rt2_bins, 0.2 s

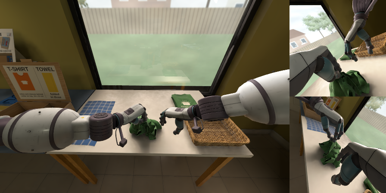R 582 -139 127, 6 7 -100, 72 69 9, 60, tips 21 18 153, 30 98 155, 6 98 154. L 617 5 154, 40 -35 -85, -64 56 -53, 0, tips 17 -46 153, 29 -61 154, 5 -64 155. Base. Head 0 35. Camera 233 0 581, 82 0 -57, 0 -100 0

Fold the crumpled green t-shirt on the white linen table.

0 128 128 128 128 128 128 126 128 128 128 128 128 128 128 128 128 138 131 153 126 126 125 255 128 128 128 128 128 128 128 128 128 128 128 128 128 128
